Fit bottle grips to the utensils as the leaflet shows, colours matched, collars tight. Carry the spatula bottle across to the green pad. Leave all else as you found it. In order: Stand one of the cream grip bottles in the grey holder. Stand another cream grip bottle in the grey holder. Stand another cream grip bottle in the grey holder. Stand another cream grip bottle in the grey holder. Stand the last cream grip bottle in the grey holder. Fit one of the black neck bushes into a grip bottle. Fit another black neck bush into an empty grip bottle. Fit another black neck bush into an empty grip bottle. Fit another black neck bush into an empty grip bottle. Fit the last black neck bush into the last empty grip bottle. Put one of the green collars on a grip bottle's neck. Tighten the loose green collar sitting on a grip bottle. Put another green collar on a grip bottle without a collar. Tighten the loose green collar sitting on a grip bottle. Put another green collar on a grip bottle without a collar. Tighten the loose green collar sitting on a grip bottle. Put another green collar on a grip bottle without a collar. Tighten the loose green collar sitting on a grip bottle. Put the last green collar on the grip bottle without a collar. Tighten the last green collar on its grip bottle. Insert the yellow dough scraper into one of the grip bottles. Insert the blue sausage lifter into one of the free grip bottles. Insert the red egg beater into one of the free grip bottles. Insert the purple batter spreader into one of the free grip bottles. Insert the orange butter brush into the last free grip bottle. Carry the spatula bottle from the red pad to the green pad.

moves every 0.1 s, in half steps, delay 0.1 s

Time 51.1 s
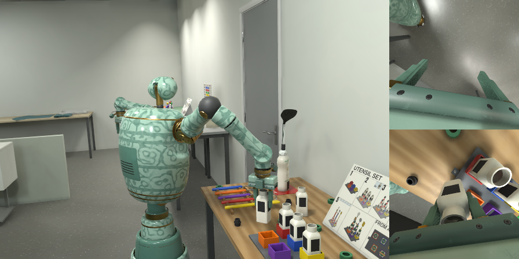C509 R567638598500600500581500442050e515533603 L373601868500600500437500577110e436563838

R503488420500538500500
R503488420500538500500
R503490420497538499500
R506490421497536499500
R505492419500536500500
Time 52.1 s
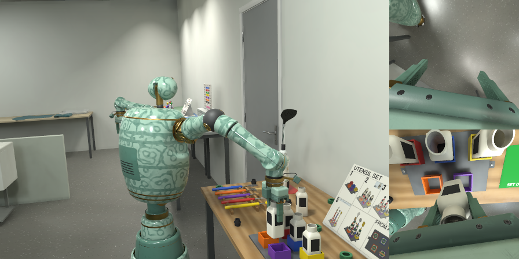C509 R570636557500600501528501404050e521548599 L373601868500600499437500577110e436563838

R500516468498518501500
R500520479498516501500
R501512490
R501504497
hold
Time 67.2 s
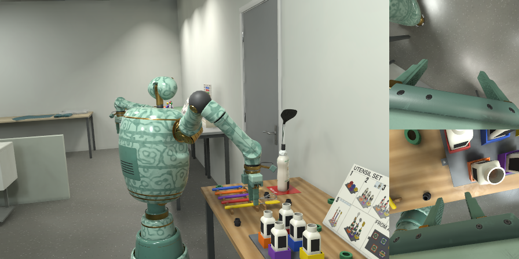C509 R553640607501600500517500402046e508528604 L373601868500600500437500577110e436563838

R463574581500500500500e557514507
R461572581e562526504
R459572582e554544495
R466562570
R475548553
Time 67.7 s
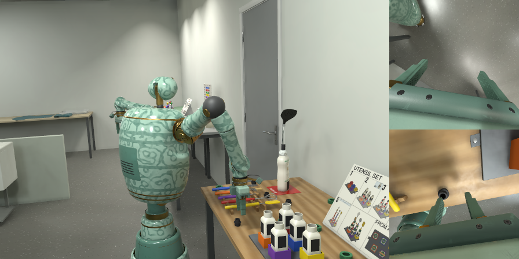C509 R544657625500600500518500402046e521537603 L373601868500600500437500577110e436563838

R486528533
hold
hold
hold
R500500500
R500502500
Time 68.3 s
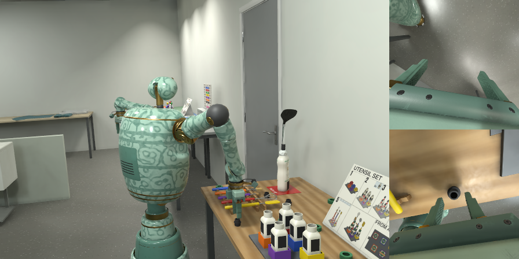C509 R543660629501600500517500402046e523541602 L373601868500600500437500577110e436563838

R500510500
R500520500501500502500
R500526500
R498524501
R499518498
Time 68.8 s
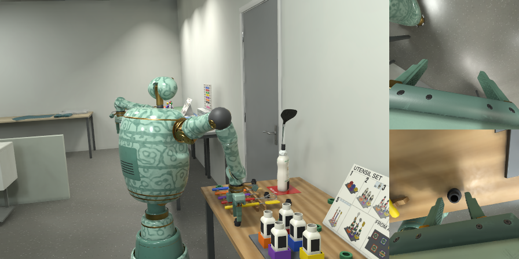C509 R543665629500600500517500401046e526546602 L373601868500600500437500577110e436563838

R500512500500500500460
R500504500500500500460
R500498500500500500460
R499496498500500500490
R499498498499500498490
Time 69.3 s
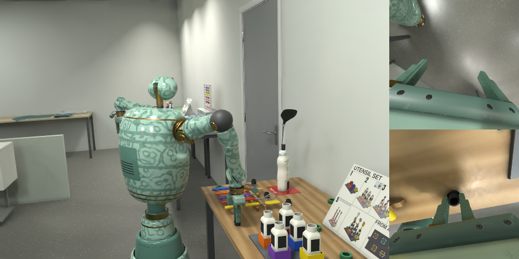C509 R542667629500600500517500402023e527547602 L373601868500600500437500577110e436563838

R500500500499500498490
R500500500500500500500
hold
hold
R500476500
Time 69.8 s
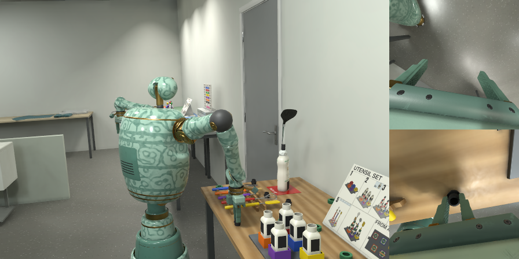C509 R543667629500600500517500402023e526547602 L373601868500600500437500577110e436563838

R503452496500496500500
R508432486501488502500
R519426476499478503500
R529432466499470503500
R535444460498466505500e490450524
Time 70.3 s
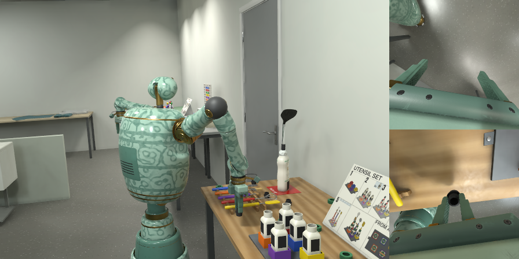C509 R546651625499600499531500405023e522530607 L373601868500600500437500577110e436563838

R537454456498462505500
R538460453498462505500
R539464451497462504500
R541466450497462504500
R541470450497462504500
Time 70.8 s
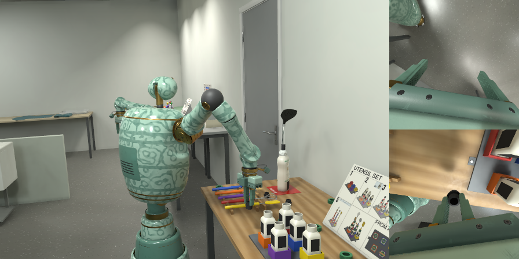C509 R556640613495600496561500421023e518526608 L373601868500600500437500577110e436563838

R541472450495462503500
R543472446495462503500
R543474446495462503500
R544476448495462503500
R543478446495462503500
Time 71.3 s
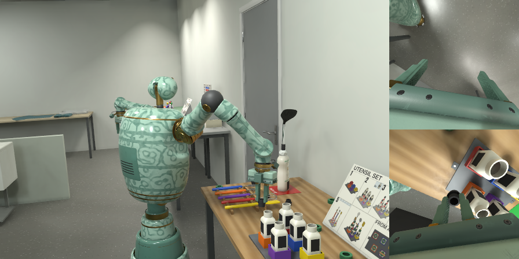C509 R568633599494599491584500446023e519528607 L373601868500600499437500577110e436563838

R545478445495462503500
R546478447496462500500
R545478445494462501500
R545480445494462501500
R545482445493462499500
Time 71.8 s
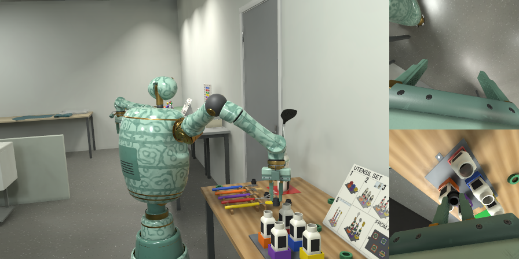C509 R580628585496599485597501477023e524532606 L373601868500600499437500577110e436563838

R548484446495464498500
R544488448495466498500
R540492452495468498500
R533498461496472500500
R525504470496480500500
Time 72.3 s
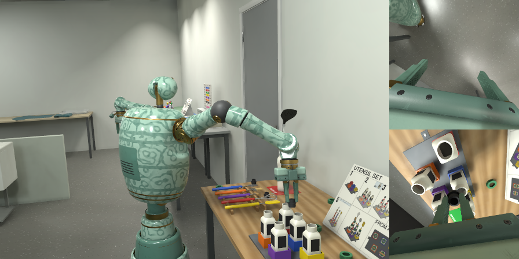C509 R591625573501598481600500507023e529540606 L373601868500600499437500577110e436563838

R518512479496484500500
R513514486497486499500
R506510494499490498500
hold
R499500498
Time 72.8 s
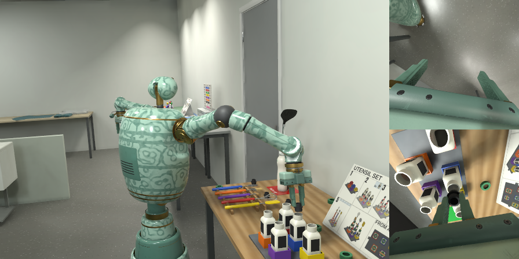C509 R594628569504598480598500517023e531543605 L373601868500600500437500577110e436563838

hold
R500500500
hold
hold
R498510505486502499500e498494501
R499520510475502496500e499484507
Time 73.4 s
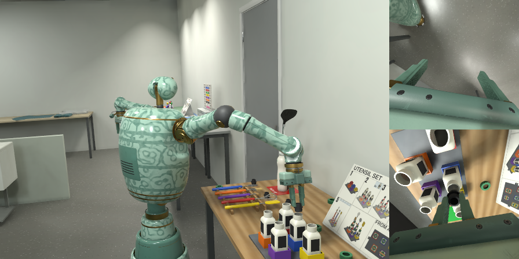C509 R594629570504597476599500517023e531543605 L373601868500600500437500577110e436563838

R500518512479500496500
R499510507490498499500
R498506505
R497504506502500499500
R499500503513502502500
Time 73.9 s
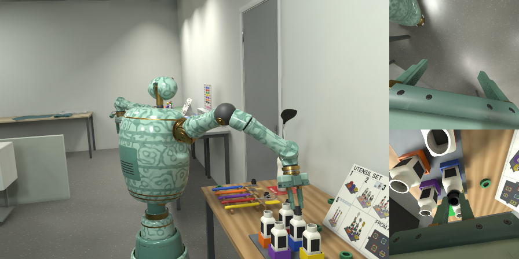C509 R593632572506594467599500517023e531541607 L373601868500600500437500577110e436563838

R499502498524500505500
R501508493532500505500
R501512490535500506500
R502514492532500505500
R502514495525500504500
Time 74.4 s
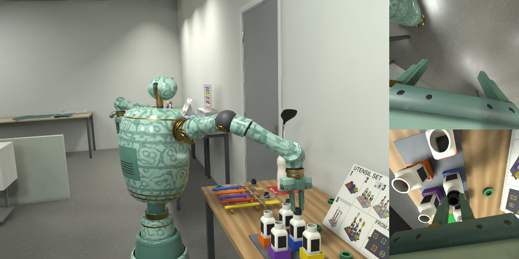C509 R594634570501600496599500517023e534551605 L373601868500600499437500577110e436563838

R501508497514500501500
hold
hold
hold
hold
Re494508494
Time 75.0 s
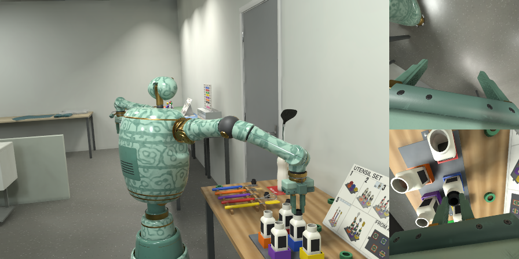C509 R594635570501600500599499517023e535554605 L373601868500600500437500577110e436563838

Re487516489
Re485524485
Re489522488
Re489524488
Re487526489
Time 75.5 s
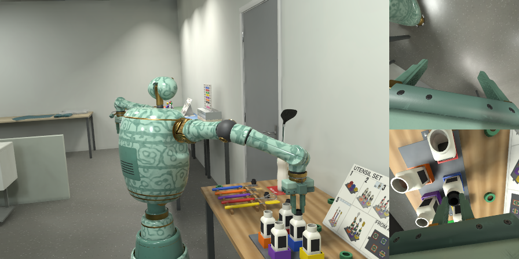C509 R594635570500600500599500517023e532559602 L373601868500600500437500577110e436563838

R500500500500500500500e488526491
Re489526492
Re492528493
Re493526495
Re491528496
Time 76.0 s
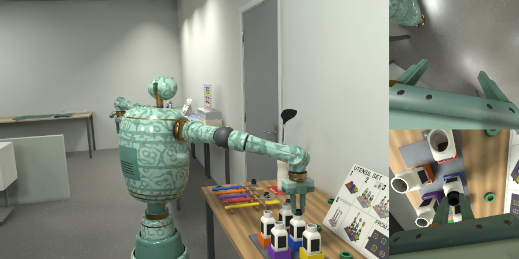C509 R594635570500600500599500517023e529566600 L373601868500600500437500577110e436563838

Re495530496
R497500499e497530499 Le502500499
Re498528501
Re499530503
R500502500e499536503 Le500502500
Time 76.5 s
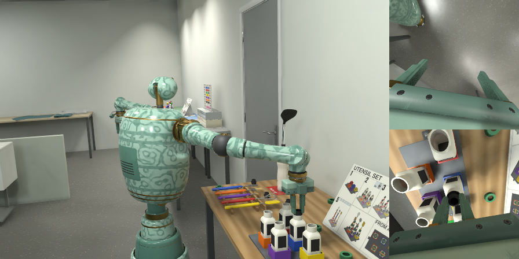C509 R594635570500600500599500517023e528571599 L373601868500600500437500577110e436563838

Re497538502
hold
hold
hold
hold
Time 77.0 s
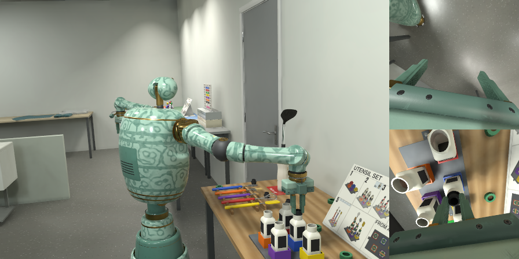C509 R594635570500600500599500517023e528576600 L373601868500600500437500577110e436563838

R499502498503500501523
R500498500
R501480506
R504464519500502500500
R508468548500510500500
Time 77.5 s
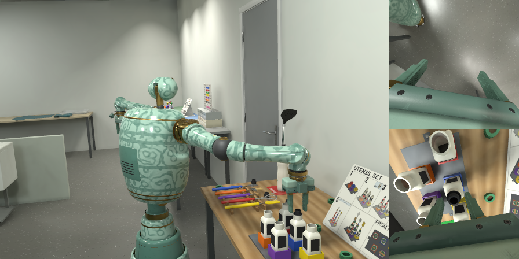C509 R594631572500600501599500516046e527574599 L373601868500600500437500577110e436563838

R514484575500518500500e491506496
R517496591501528502500e493516499
R518504598501536502500
R517508600500540500500
R518510602502540499500
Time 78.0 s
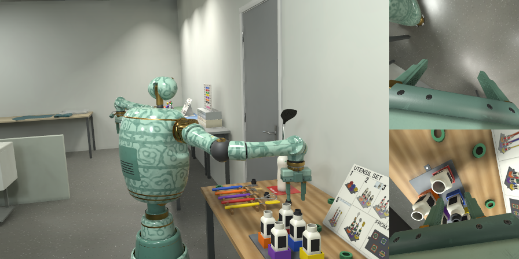C509 R598630595500600500599500490046e526577599 L373601868500600500437500577110e436563838

R520510601503540501500e518516513
R520512601503540501500
R519514599500538500500
R520514601500538500500
R520514601502540499500
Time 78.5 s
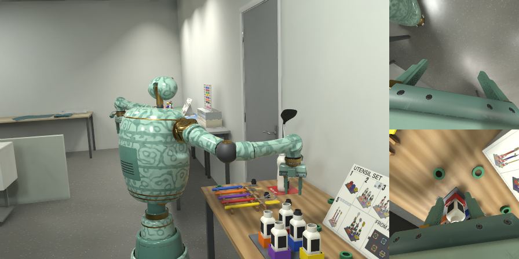C509 R603634621500600499590500456046e533578603 L373601868500600500437500577110e436563838

R519516599502540499500
R518518598502540499500e548470528
R519518599502540499500e553458532
R517522600503540501500e556460542
R517526600503538501500
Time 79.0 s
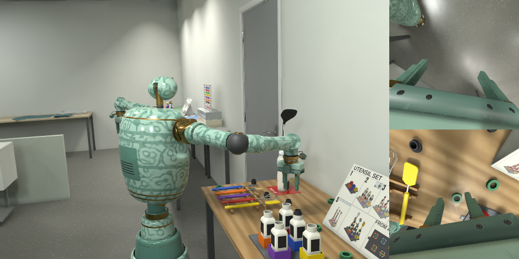C509 R608639649499600500565500424046e546571612 L373601868500600500437500577110e436563838

R518528598502540499500
R520532597502540499500
R518538593502540499500
R516544590502538499500
R515552576502536499500
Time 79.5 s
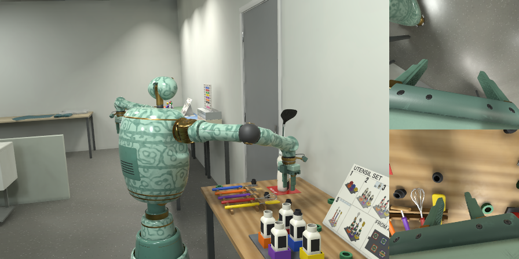C509 R612648671499600500538500407046e560566629 L373601868499600500437500577110e436563838

R512556562502534499500
R508552539502526499500
R505542520502520499500
R502524508
R501508502
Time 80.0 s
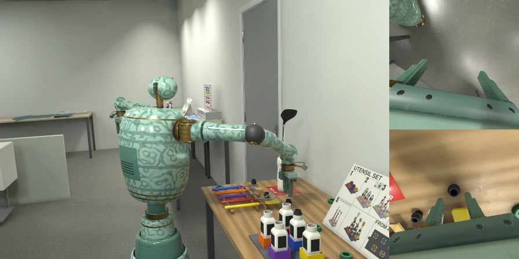C509 R614660681499600500517500402046e566570640 L373601868500600500437500577110e436563838

hold
hold
R502514499
R502526499499500498500
R501532497
R501530497
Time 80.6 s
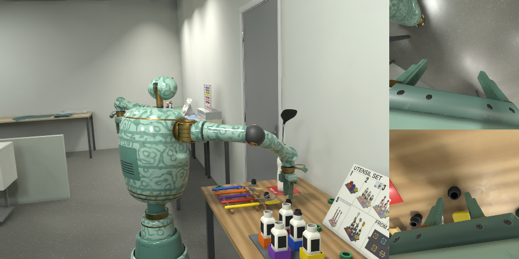C509 R614664681500600500518500402046e567572641 L373601868500600500437500577110e436563838

R501522497
R500512500500500500460
R500502500500500500460
R500498500500500500460
hold
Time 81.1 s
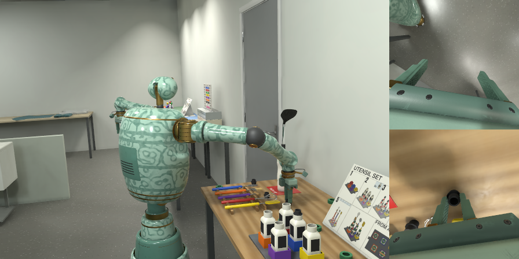C509 R614667681500600500517500402023e567573643 L373601868500600500437500577110e436563838

hold
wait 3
R499476498
R498448497
R496422489
R491408475499500503500
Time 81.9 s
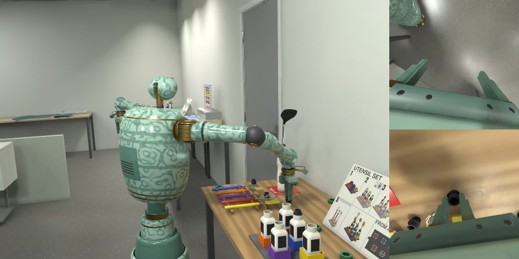C509 R614660680500600500517500402023e565569638 L373601868500600500437500577110e436563838

R485406456498500505500
R478414439498500508500
R473426423498500508500
R472436413498500508500
R470450405498502508500
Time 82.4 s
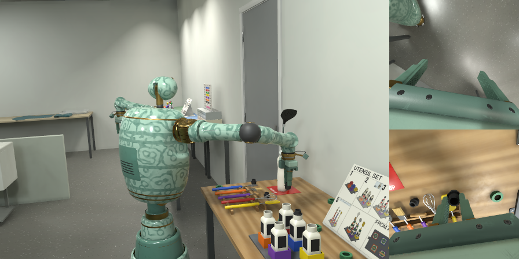C509 R610638666496600499518500402023e555566621 L373601868500600500437500577110e436563838

R467458399499502510500
R467466397499500510500
R467474395498498508500
R466478393498500508500
R466482393498500508500e455526468
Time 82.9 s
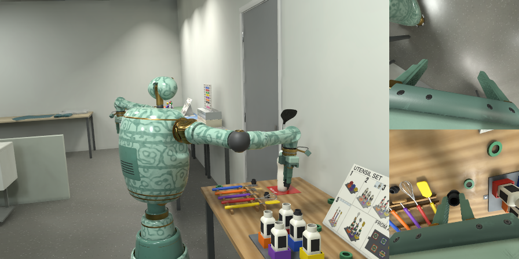C509 R602628640490600499517501402023e541572607 L373601868500600500437500577110e436563838

R467484392496500509500
R467486392
R465490389498500508500
R465492392498500508500
R469500403497500506500
